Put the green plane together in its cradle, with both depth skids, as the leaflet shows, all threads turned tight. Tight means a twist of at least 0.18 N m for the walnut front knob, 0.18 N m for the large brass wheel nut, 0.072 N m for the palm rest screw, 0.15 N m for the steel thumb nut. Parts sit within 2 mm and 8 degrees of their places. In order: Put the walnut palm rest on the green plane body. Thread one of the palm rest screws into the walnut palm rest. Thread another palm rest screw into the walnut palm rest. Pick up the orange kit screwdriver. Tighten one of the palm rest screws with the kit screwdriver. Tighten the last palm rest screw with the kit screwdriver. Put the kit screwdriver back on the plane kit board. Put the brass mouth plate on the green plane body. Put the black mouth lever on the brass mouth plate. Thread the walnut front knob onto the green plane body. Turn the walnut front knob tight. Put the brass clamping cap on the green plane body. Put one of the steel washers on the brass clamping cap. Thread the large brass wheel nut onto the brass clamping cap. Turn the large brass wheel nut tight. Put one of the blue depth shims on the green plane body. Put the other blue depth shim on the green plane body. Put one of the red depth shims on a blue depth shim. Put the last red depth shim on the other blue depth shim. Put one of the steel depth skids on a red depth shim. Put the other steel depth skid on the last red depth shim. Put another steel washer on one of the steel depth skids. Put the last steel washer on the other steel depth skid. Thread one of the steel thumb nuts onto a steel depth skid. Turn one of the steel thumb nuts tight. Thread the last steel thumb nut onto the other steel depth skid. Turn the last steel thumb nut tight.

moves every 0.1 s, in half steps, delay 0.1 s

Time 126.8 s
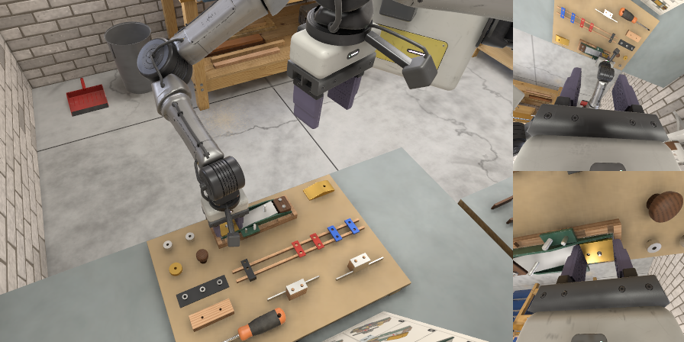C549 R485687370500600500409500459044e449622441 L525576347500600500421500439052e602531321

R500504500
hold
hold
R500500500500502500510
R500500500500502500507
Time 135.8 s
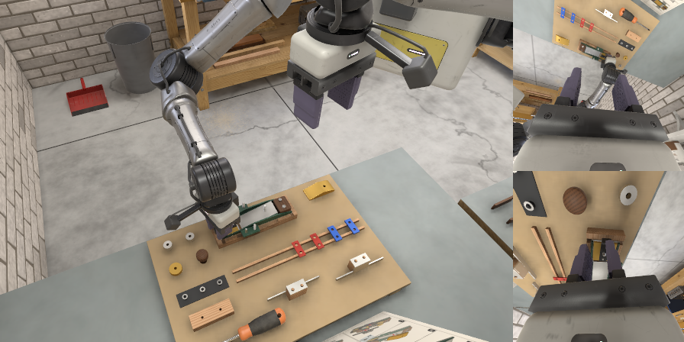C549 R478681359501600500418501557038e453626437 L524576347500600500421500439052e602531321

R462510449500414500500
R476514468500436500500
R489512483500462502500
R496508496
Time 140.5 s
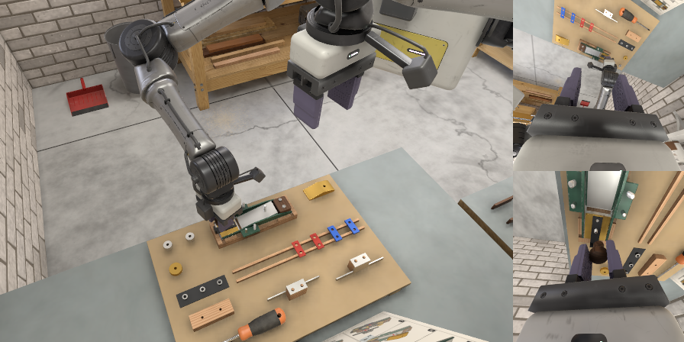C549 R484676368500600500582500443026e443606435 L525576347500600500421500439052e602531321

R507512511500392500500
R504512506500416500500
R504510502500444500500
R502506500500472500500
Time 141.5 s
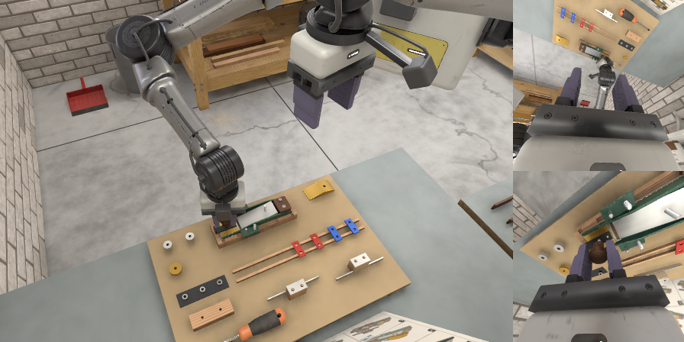C549 R485679370500600500600500507026e443604434 L524576347500600500421500439052e602531321

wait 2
R502502500
R502504500
R502506500
R500508500
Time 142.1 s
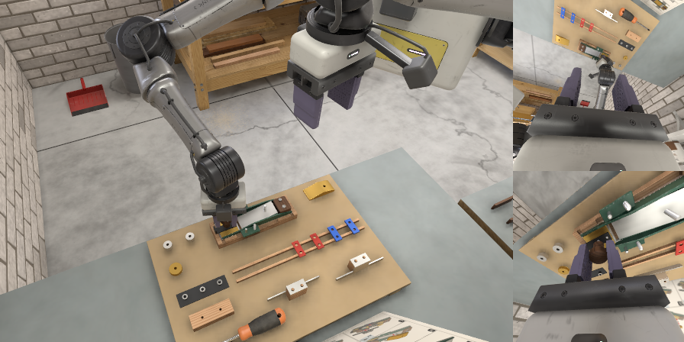C549 R485679370500600500600500507026e443605434 L525576347500600500421500439052e602531321

R500508500
R500506500
R500504500
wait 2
R500502500500548500490e500504502
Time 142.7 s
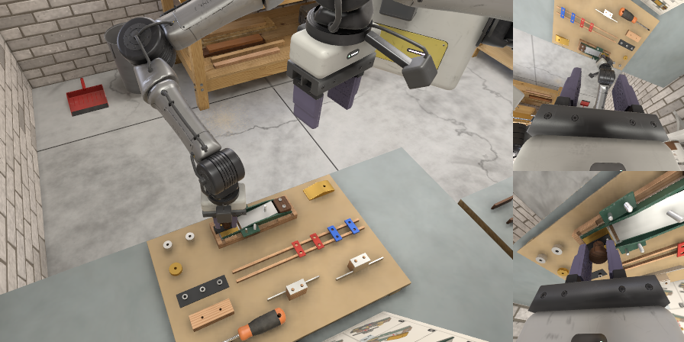C549 R485681370500600500600500507026e443605434 L524576347500600500421500439052e602531321

R502502500500598500500
R502502500500618500500
R502502500500622500500
R502502500500622500500
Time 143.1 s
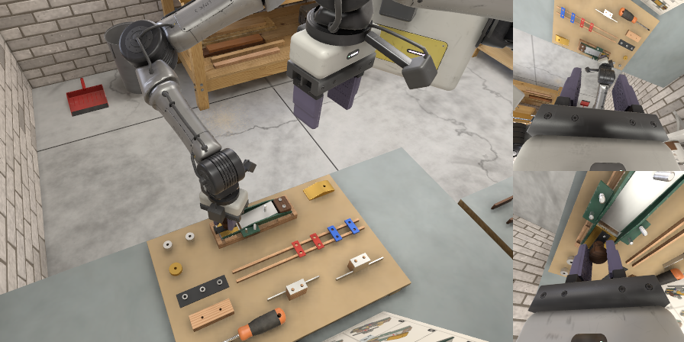C549 R485681370500600500582500442026e444610436 L524576347500600500421500439052e602531321

R502502498498620500500
R502502498498620500500
R502502498498620500500e509524511
R500502498498620500500
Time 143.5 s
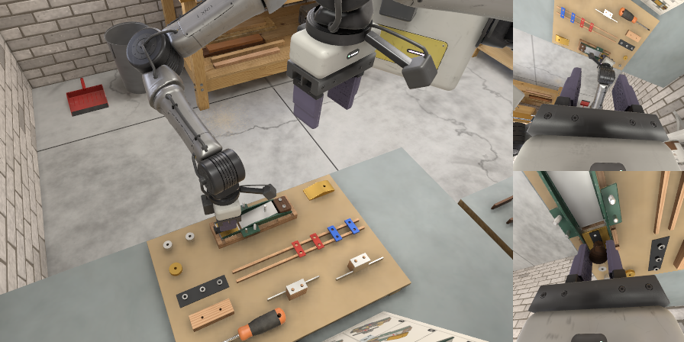C549 R485681370500600500506500400026e446615439 L524576347500600500421500439052e602531321

R500502498498620500500
R500502498498622500500
R500502498498620500500
R500502498498620500500e513526511
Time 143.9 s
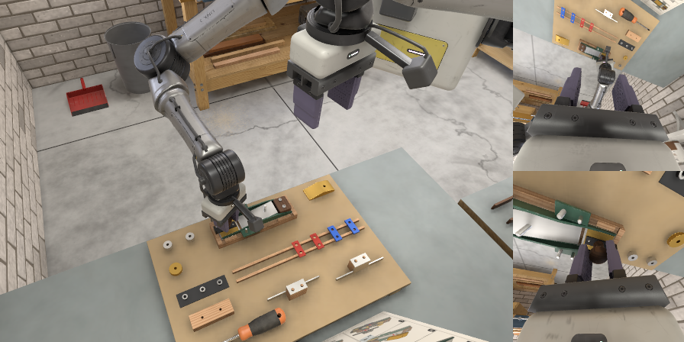C549 R485681369500600500425500433026e449622441 L524576347500600500421500439052e602531321

R500502498498620500500
R500502498498620500500
R500502500500620502500
R500502500500620502500
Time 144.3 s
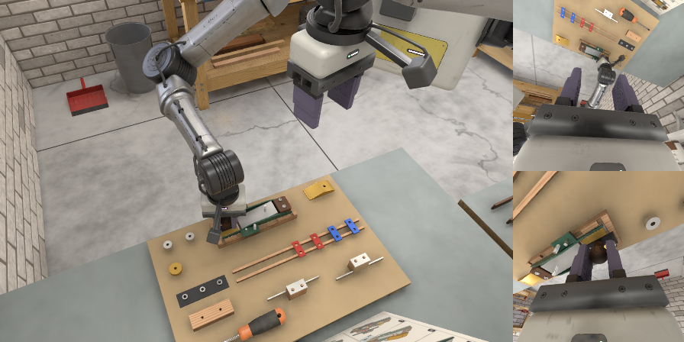C549 R485681369500600500401500517026e452628444 L524576347500600500421500439052e602531321

R500502500500620500500
R500502500500620500500e523530510
R500502500500620502500
R500502500500620500500
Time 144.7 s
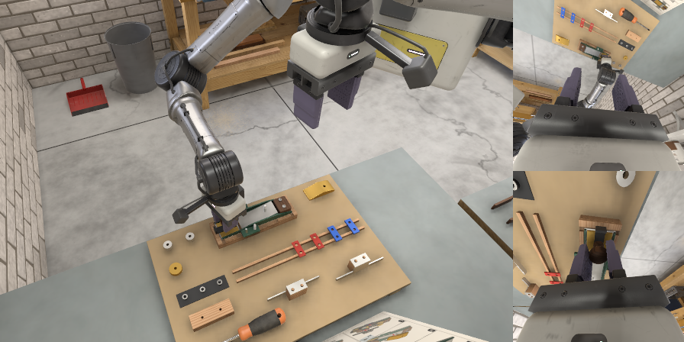C549 R485681369500600500462500592026e457635446 L524576347500600500421500439052e602531321

R500502500500620500500
R500502500500620500500e533536509
R502502500500610500510
R500502500500568500507
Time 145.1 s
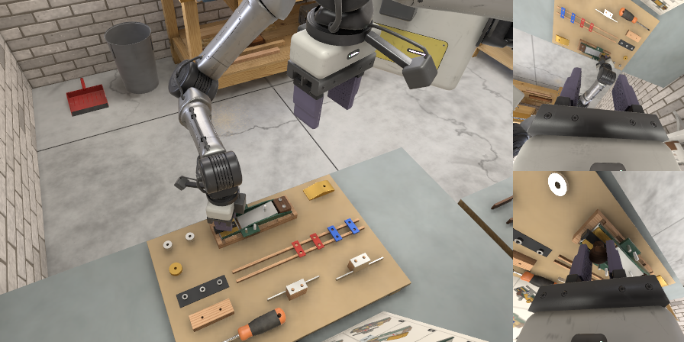C549 R485681370500600500546499589026e465643448 L524576347500600500421500439052e602531321

R500502500500524500500
hold
hold
hold
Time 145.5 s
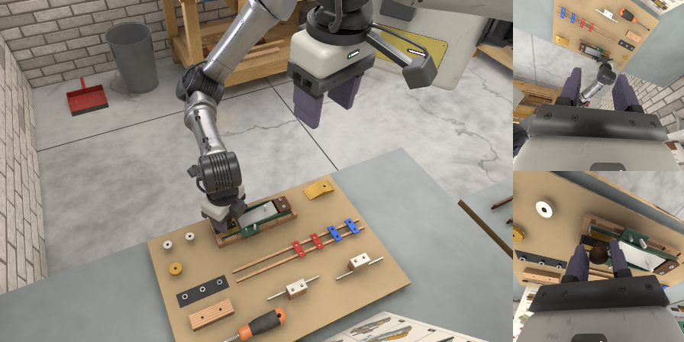C549 R485681370500600500556499583033e466644449 L524576347500600500421500439052e602531321

hold
R500500500
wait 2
R500500500500450500500
R500500500500402500500
R498498500500384500500
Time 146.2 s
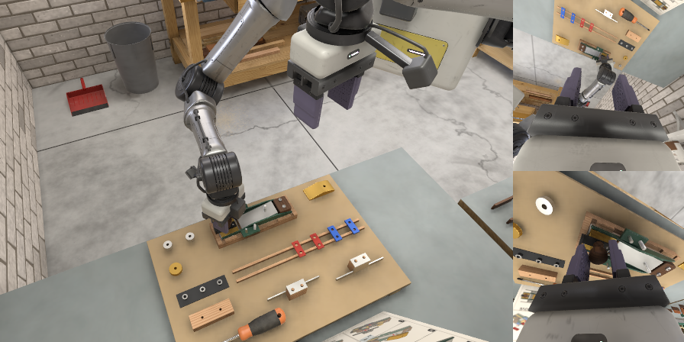C549 R485681370500600500533500594033e463641448 L525576347500600500421500439052e602531321

R500500500500380500500e463458491
R502500500500380500500
R500500500500382500500
R500500500500382500500
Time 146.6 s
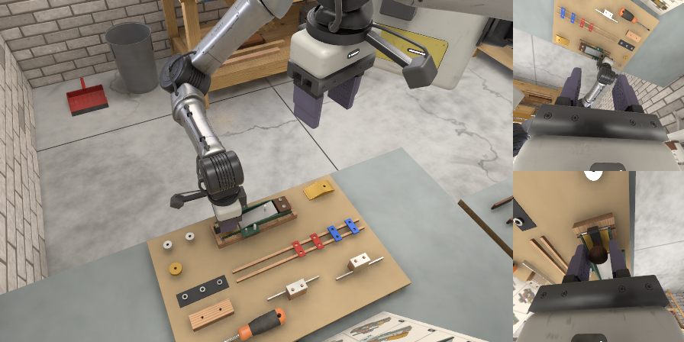C549 R485681370499600500438500579033e456632446 L524576347500600500421500439052e602531321

R500498500500380500500
R500498500502380500500
R500500500502382500500
R500500498500382498500e479466486
